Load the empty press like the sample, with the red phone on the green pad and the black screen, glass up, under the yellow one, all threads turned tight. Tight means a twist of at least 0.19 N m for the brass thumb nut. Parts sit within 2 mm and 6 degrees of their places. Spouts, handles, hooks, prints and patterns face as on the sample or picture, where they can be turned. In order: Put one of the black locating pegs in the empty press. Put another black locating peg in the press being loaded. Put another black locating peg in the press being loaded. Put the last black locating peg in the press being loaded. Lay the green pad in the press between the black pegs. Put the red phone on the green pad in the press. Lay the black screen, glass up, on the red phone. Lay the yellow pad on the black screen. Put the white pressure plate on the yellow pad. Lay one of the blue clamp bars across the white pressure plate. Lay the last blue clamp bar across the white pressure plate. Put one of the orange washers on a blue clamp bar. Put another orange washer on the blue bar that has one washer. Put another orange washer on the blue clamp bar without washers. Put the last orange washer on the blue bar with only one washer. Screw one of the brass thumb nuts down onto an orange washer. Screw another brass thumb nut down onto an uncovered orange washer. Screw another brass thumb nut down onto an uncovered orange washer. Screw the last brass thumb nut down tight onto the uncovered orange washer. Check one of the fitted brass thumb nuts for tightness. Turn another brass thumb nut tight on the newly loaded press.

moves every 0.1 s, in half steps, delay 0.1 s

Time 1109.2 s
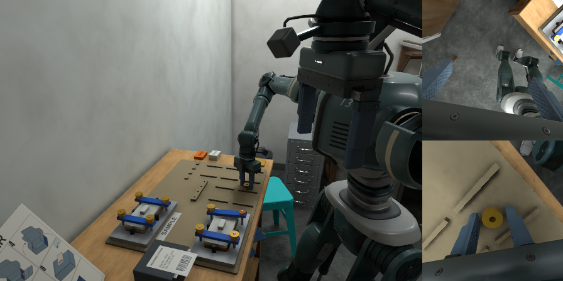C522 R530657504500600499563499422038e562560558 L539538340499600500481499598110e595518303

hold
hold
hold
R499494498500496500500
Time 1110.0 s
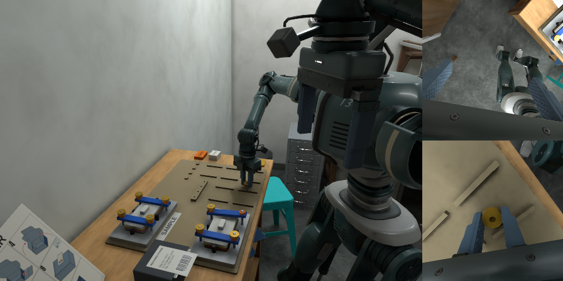C522 R530654502500600499570499429025e562560558 L539538340499600500481499598110e595518303

R492468454500412500500
R491468448500402500500e457512485
R490470446500400500500
R489470444500400500500
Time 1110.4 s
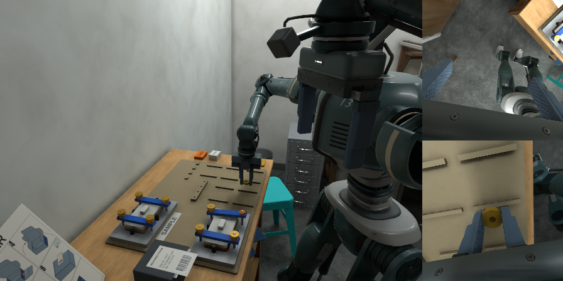C522 R528646492500600500600500492025e553562555 L539538340499600500481499598110e595518304

R492472442500400500500
R490472441500400500500
R490474441500400500500
R488474442500400500500 L500500500
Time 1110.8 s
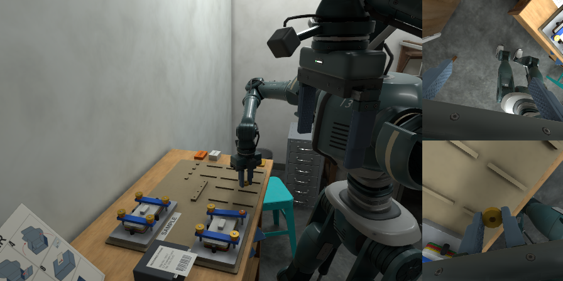C522 R526640479501600500579499562025e541566548 L539538340499600500481499598110e595518304

R491476443500402500500
R491478443498402501500e445496455
R490478441498402501500e444490449
R490478441500400500500
